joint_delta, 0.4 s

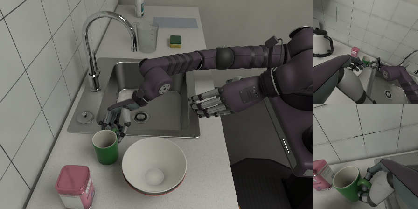R joints 8 94 92 48 58 -48 -103, 821 174 221, 18 69 -70, 95 -30 -5, 13, tips 14 23 140, 18 31 115, 5 71 141, -9 31 106, -24 29 97. L joints 42 -21 47 127 26 15 33, 520 167 437, 39 -67 -63, -82 -57 10, 114, tips 15 24 137, 21 -109 141, 4 -109 141, -13 -110 136, -28 -111 118. Torso joints 524. Camera 654 709 870, 3 -74 -67, -100 -5 1

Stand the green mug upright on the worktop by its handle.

R505501498506500501502502t500495499i500496499m500500500r500493500l500500500
